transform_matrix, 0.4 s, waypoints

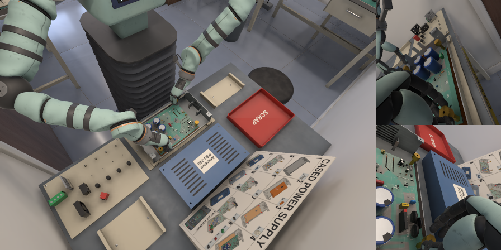R 466 -210 58, 0 0 -100, 69 72 -1, 16, tips 15 26 104, 17 52 104, 1 57 105. L 334 -26 47, 0 -1 -100, -37 93 0, 9, tips 13 -26 104, 18 -50 105, 3 -46 105. Base. Camera 699 -352 731, -31 37 -88, 65 75 8
right matrix: -0.722 0.692 -0.005 0.466 0.692 0.722 -0.004 -0.210 0.001 -0.006 -1.000 0.058; gripper: 0.016; thumb: 0.015 0.026 0.104; index: 0.017 0.052 0.104; middle: 0.001 0.057 0.105
left matrix: -0.931 -0.366 -0.002 0.334 -0.366 0.931 -0.005 -0.026 0.004 -0.004 -1.000 0.047; gripper: 0.009; thumb: 0.013 -0.026 0.104; index: 0.018 -0.050 0.105; middle: 0.003 -0.046 0.105
base: 0.000 0.000 0.000

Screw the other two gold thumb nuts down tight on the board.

right matrix: -0.995 -0.096 -0.002 0.467 -0.096 0.995 -0.004 -0.211 0.003 -0.004 -1.000 0.057; gripper: 0.020; thumb: 0.013 0.023 0.104; index: 0.017 0.056 0.105; middle: 0.003 0.056 0.105
left matrix: -0.988 0.156 -0.006 0.335 0.156 0.988 -0.002 -0.027 0.005 -0.003 -1.000 0.047; gripper: 0.000; thumb: 0.014 -0.050 0.095; index: 0.017 -0.036 0.100; middle: 0.004 -0.040 0.103
